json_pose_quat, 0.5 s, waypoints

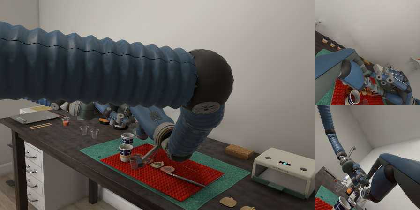R 762 -12 939, 44 78 -45, 0 50 86, 28, tips 27 37 198, 27 113 199, 11 70 112, -18 66 101. L 770 24 935, 0 -97 -26, -100 0 0, 0, tips 27 -61 198, 31 -85 199, 11 -71 102, -19 -69 90. Camera -22 -790 1288, 74 63 -24, 66 -75 6
{"right": {"position": [0.762, -0.012, 0.939], "rotation": [0.194, 0.112, 0.846, 0.485], "gripper": 0.028, "thumb": [0.027, 0.037, 0.198], "index": [0.027, 0.113, 0.199], "middle": [0.011, 0.070, 0.112], "ring": [-0.018, 0.066, 0.101]}, "left": {"position": [0.770, 0.024, 0.935], "rotation": [0.431, 0.561, -0.561, 0.430], "gripper": 0.000, "thumb": [0.027, -0.061, 0.198], "index": [0.031, -0.085, 0.199], "middle": [0.011, -0.071, 0.102], "ring": [-0.019, -0.069, 0.090]}}

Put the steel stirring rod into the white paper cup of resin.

{"right": {"position": [0.761, -0.038, 0.954], "gripper": 0.033, "thumb": [0.026, 0.034, 0.198], "index": [0.026, 0.116, 0.199], "middle": [0.011, 0.070, 0.119], "ring": [-0.018, 0.065, 0.106]}, "left": {"position": [0.770, 0.023, 0.935], "thumb": [0.027, -0.063, 0.197], "index": [0.030, -0.084, 0.199], "middle": [0.011, -0.071, 0.106], "ring": [-0.018, -0.068, 0.094]}}
